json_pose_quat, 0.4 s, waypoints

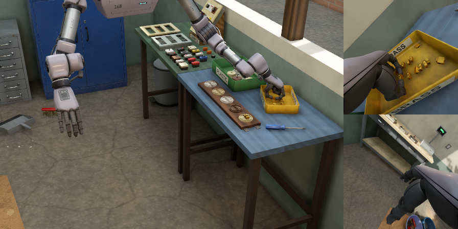R 592 -425 998, 0 0 -100, 100 0 0, 96, tips 15 -12 123, 26 105 124, 5 106 125, -16 106 122, -40 102 103. L 419 622 776, -1 0 -100, -47 -88 1, 4, tips 15 -32 108, 22 -58 110, 5 -45 63, -12 -43 55, -28 -40 50. Base. Camera 1955 -669 1820, -78 36 -50, 42 91 0
{"right": {"position": [0.592, -0.425, 0.998], "rotation": [0.001, 0.707, 0.707, 0.000], "gripper": 0.096, "thumb": [0.015, -0.012, 0.123], "index": [0.026, 0.105, 0.124], "middle": [0.005, 0.106, 0.125], "ring": [-0.016, 0.106, 0.122], "little": [-0.040, 0.102, 0.103]}, "left": {"position": [0.419, 0.622, 0.776], "rotation": [0.002, 0.970, -0.243, -0.002], "gripper": 0.004, "thumb": [0.015, -0.032, 0.108], "index": [0.022, -0.058, 0.110], "middle": [0.005, -0.045, 0.063], "ring": [-0.012, -0.043, 0.055], "little": [-0.028, -0.040, 0.050]}, "base": [0.000, 0.000, 0.000]}

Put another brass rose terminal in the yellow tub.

{"left": {"position": [0.418, 0.621, 0.772], "rotation": [0.001, 0.970, -0.241, -0.002], "gripper": 0.000, "thumb": [0.017, -0.040, 0.105], "index": [0.021, -0.047, 0.103], "middle": [0.005, -0.045, 0.062], "ring": [-0.012, -0.043, 0.054], "little": [-0.027, -0.040, 0.051]}}
